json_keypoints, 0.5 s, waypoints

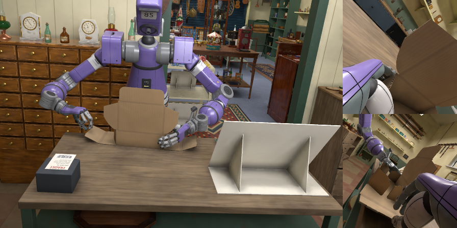R 389 -266 51, 14 48 -86, 21 84 50, 10, tips 15 36 124, 24 61 125, 6 60 125, -10 40 66. L 444 82 63, -6 -99 -10, -98 5 18, 96, tips 20 26 115, 20 -113 121, 4 -113 125, -14 -118 117. Base. Camera 1776 22 630, -94 7 -33, 5 100 7
{"right": {"points": [371.4, -324.1, 154.1, 385.5, -278.4, 43.0, 391.9, -253.7, 58.0], "thumb": [15.4, 35.6, 123.6], "index": [23.5, 61.0, 125.1], "middle": [6.1, 59.6, 124.8], "ring": [-10.0, 40.2, 65.9]}, "left": {"points": [452.1, 200.8, 74.9, 387.3, 84.3, 73.7, 501.3, 78.9, 53.0], "thumb": [19.6, 26.2, 114.6], "index": [20.4, -113.4, 121.0], "middle": [4.5, -113.3, 124.7], "ring": [-13.5, -117.7, 117.5]}, "base": [0.0, 0.0, 0.000]}

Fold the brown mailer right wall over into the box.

{"right": {"points": [372.9, -328.2, 117.8, 384.9, -282.7, 6.1, 392.2, -254.3, 23.7], "thumb": [14.7, 32.2, 124.6], "index": [23.1, 61.0, 125.2], "middle": [6.1, 61.7, 125.4], "ring": [-10.0, 40.2, 66.5]}, "left": {"points": [451.5, 200.0, 70.8, 386.3, 83.8, 70.2, 500.4, 77.7, 50.3], "thumb": [15.3, 25.8, 115.5], "index": [19.2, -110.3, 122.5], "middle": [4.5, -112.9, 124.8], "ring": [-13.5, -118.2, 117.7]}, "base": [0.0, 0.1, 0.000]}
